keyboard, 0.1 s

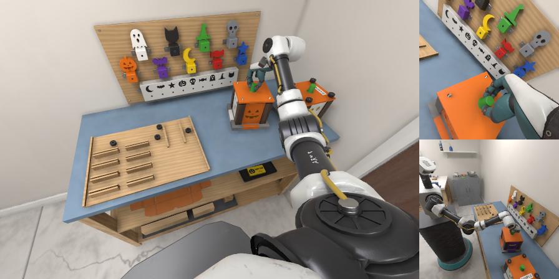R 208 445 681, 0 100 0, -55 0 84, 15, tips 15 30 124, 24 60 125, 6 61 125, -10 40 60, -20 38 55. Base. Head -29 49. Camera 641, 1 78 63, 100 -1 0

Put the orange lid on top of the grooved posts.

> d1 f2 x15
